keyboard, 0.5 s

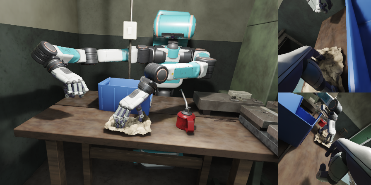R -244 235 636, 13 99 -5, 93 -14 -33, 9, tips 18 28 104, 18 68 105, 7 36 87, -9 31 79, -18 32 70. L -26 302 588, 2 100 1, 89 -2 46, 86, tips 15 4 123, 21 -93 122, 4 -100 122, -13 -90 120, -28 -90 104. Camera 1036, 2 29 96, 100 -5 0

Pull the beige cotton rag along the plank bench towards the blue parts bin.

L> r17 x1 thumb 0 1 0 index 0 -1 -1
